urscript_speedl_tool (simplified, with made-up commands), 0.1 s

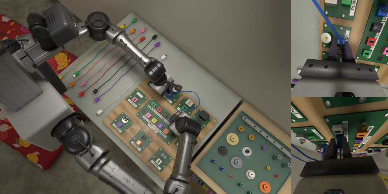R 148 1128 296, -21 90 38, -68 14 -72, 17. L 119 1130 446, 39 90 -20, -68 14 -72, 17. Base. Camera 1185, 1 94 35, 100 -1 0

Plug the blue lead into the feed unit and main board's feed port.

right: speedl(in_tool([0.005, -0.003, 0.005, -0.21, 0.02, 0.10]), a=5)
right: rq_move(255)
left: speedl(in_tool([-0.002, 0.001, 0.007, -0.21, -0.03, -0.10]), a=5)
left: rq_move(254)
set_base([0.000, 0.000, 0.00])
